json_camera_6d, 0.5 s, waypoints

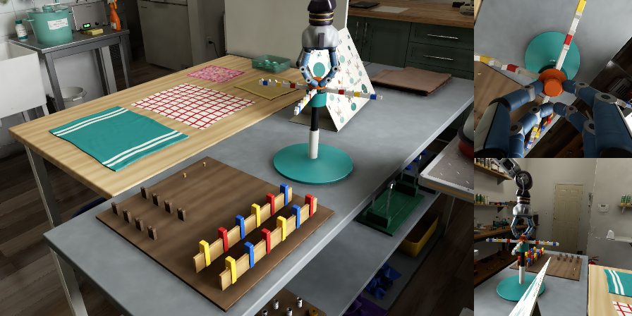R 217 -207 1105, 5 87 49, 99 1 -12, 26, tips 18 -21 146, 18 21 146, -18 7 143, -18 -8 142. Base. Camera 1499, -4 -87 -49
{"arm": {"position": [0.217, -0.207, 1.105], "rotation": [0.106, -0.490, 0.865, 0.993, 0.011, -0.116], "gripper": 0.026, "thumb": [0.018, -0.021, 0.146], "index": [0.018, 0.021, 0.146], "middle": [-0.018, 0.007, 0.143], "ring": [-0.018, -0.008, 0.142]}, "base": [0.000, 0.000, 0.000]}

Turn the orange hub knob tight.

{"arm": {"position": [0.231, -0.210, 1.109], "rotation": [-0.690, -0.324, 0.647, 0.722, -0.363, 0.589], "gripper": 0.038, "thumb": [0.018, -0.027, 0.146], "index": [0.018, 0.027, 0.146], "middle": [-0.018, 0.025, 0.146], "ring": [-0.018, -0.025, 0.146]}, "base": [0.000, 0.000, 0.000]}
